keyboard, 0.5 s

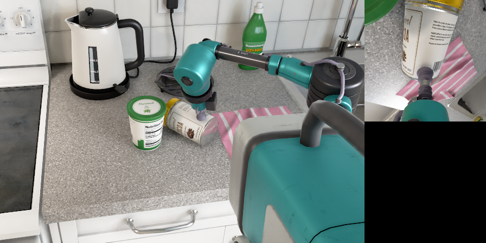R 75 600 824, 17 92 35, 18 -38 91, 40. Camera 685, 3 60 80, 100 -5 0

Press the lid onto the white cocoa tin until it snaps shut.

> a24 r23 w24 k14 q2 j4
